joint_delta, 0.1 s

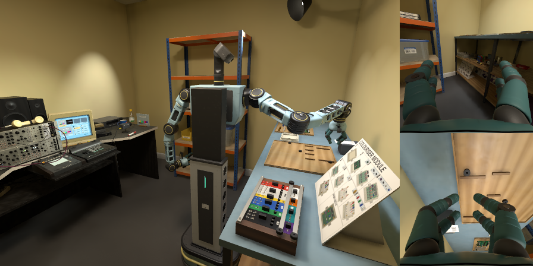R joints -49 51 72 89 74 -93 -128, 230 -675 999, 25 0 -97, 1 100 0, 24, tips 18 -20 131, 19 20 131, -19 20 131, -19 -20 131. L joints -9 34 -80 37 48 96 89, 205 260 733, 83 -54 10, -55 -84 4, 112, tips 19 66 131, 19 -66 131, -19 -66 131, -19 66 131. Torso joints 767. Base. Camera -1157 -463 1401, 86 43 -28, 44 -90 -2

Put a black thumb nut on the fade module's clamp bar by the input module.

R502497490497498510497500t500500500i500500500m500499500r500500500 L500500500501500500500500 B500500500
